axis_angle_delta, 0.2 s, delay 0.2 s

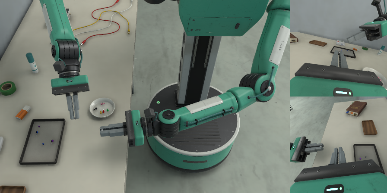R 539 -503 133, 79 16 -60, 22 -98 2, 4. L 570 -411 93, 16 -99 1, -99 -16 0, 6. Camera 1078 -270 830, -67 -1 -75, -2 100 0

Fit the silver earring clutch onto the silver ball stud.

right position: 1.7 4.9 0.7; rotation: 0.03 -0.76 0.65 3.3; gripper: 0.0
left position: 0.0 0.0 0.0; gripper: 0.0
